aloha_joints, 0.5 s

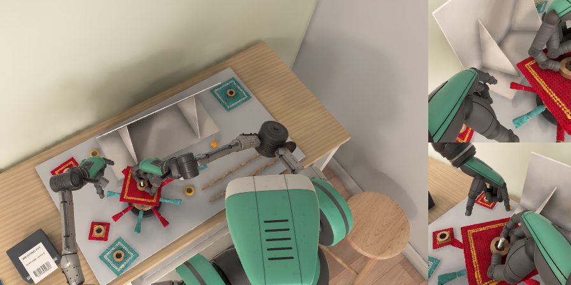R joints 90 13 -71 107 49 -79 85, 471 170 953, -8 42 -90, 98 19 0, 18, tips 17 24 107, 17 68 108, 6 45 63, -11 43 56, -22 42 51. L joints 89 63 -67 89 109 -70 -17, 566 246 922, -18 -18 -97, -72 70 0, 72, tips 15 12 123, 15 -106 124, 6 -44 75, -10 -40 66, -21 -39 59. Torso joints 166. Base. Camera -45 374 2261, 35 -33 -88, -57 -82 8
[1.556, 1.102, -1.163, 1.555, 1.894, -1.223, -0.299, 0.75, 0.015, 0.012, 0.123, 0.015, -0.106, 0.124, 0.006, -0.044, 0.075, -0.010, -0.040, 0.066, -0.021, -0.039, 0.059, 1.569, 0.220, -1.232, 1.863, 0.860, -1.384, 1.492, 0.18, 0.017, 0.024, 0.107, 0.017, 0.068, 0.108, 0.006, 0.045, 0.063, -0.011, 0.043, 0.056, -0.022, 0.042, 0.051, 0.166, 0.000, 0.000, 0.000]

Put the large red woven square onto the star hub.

[1.554, 1.101, -1.164, 1.554, 1.894, -1.222, -0.301, 0.74, 0.015, 0.011, 0.123, 0.015, -0.105, 0.124, 0.006, -0.044, 0.074, -0.010, -0.040, 0.066, -0.021, -0.039, 0.060, 1.470, 0.254, -1.334, 1.872, 0.737, -1.280, 1.524, 0.02, 0.017, 0.034, 0.103, 0.019, 0.056, 0.102, 0.006, 0.045, 0.063, -0.011, 0.043, 0.056, -0.021, 0.041, 0.051, 0.167, 0.000, 0.000, 0.000]
